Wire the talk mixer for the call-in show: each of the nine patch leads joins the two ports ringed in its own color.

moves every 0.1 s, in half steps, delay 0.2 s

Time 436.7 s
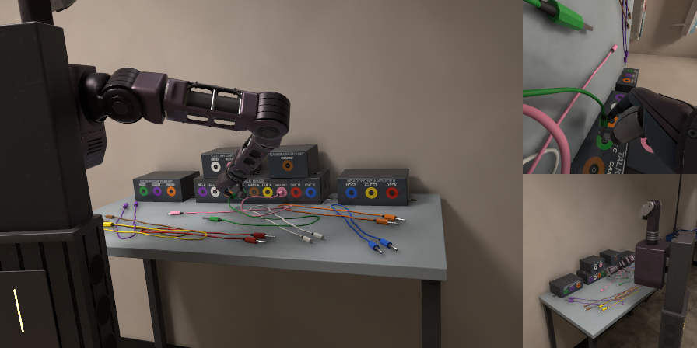C511 R470585586525564573406499533004t514527604i513549606m506538553r491536547l482535542e501520495

R505498514
R505498516
R505500516
R504500515
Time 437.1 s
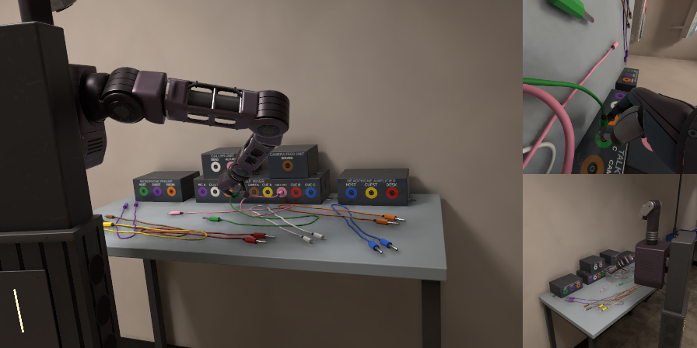C511 R471585588524564573405500532004t514527604i513549606m506538553r491536547l482535542e501519498

R502498513t500512496i502488496
R503498510t500515495i502486494
Rt500517494i503483493
Rt500519493i503481492
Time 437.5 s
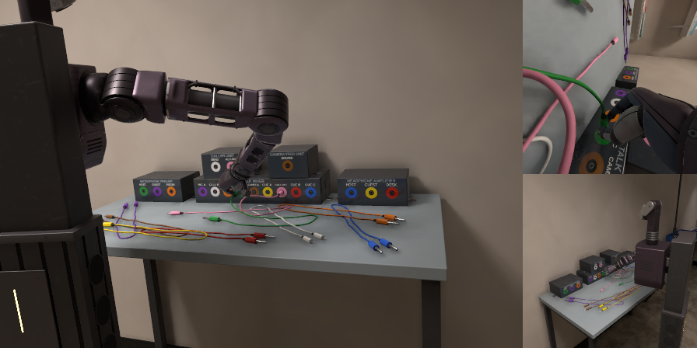C511 R472585590524564573405500532003t515527604i514549606m506538553r491536547l482535542e501519500

Rt500521492i503479491
Rt501523491i501477489
hold
hold
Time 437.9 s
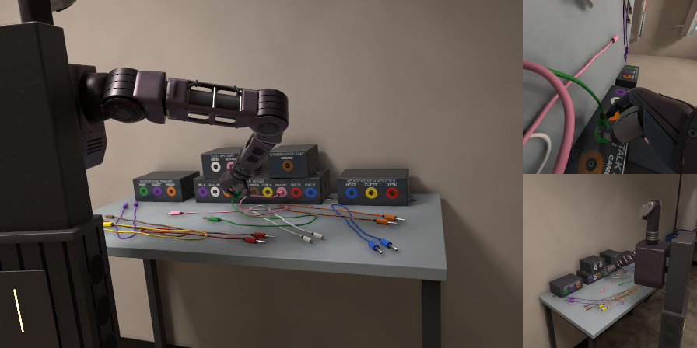C511 R472585591524564573405500532003t514528604i517549606m506538553r491536547l482535542e501519501

hold
Rt502517494i503483493
Rt501506498i501494498
R497500500t500499500i499501500
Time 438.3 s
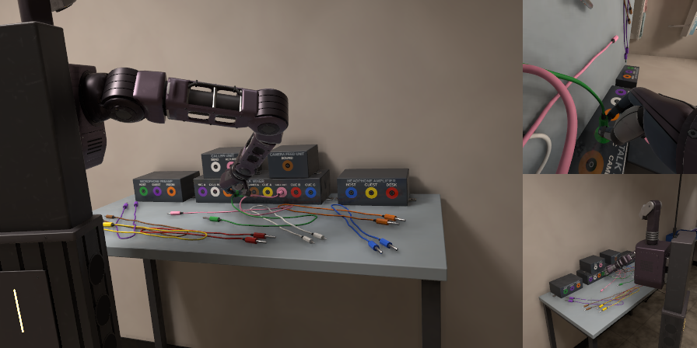C511 R472585591524564573405500532003t514528604i514549606m506538553r491536547l482535542e501519501

R498500497t499497500i496503500
R496500491500502500500t499495500i499504500
R492500483502504499500t499494500i498506499m500499504r500499503l500499503
R488502477502504499500t499497500i498504499m500500505
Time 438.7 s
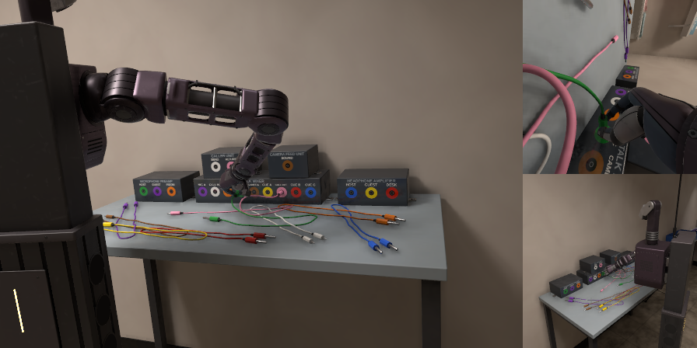C511 R472585591524564573405500532007t514525604i514552606m506538553r491536547l482535542e501519500

R489502476502504499500t499500500m500500505r500498506l500498505
R492500483500504497500m499500505r500499503l500499502
R496500491t500501500
R498498497m500499503r500500502l501500501
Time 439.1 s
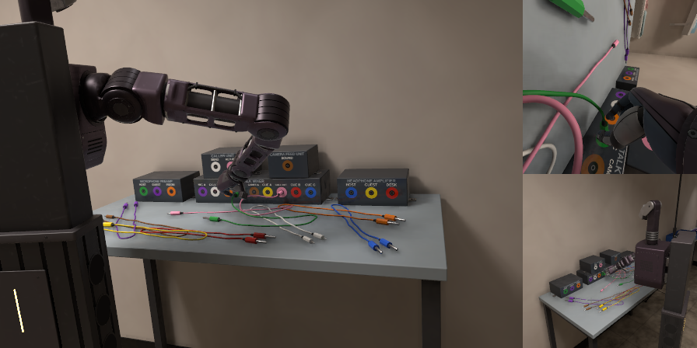C511 R470586586527563573406500535012t513522604i513556605m506537558r491534551l481533547e501522494

Rm500500502
hold
R497500500t500504500i500496500r500500502l500500502
Rl500500502
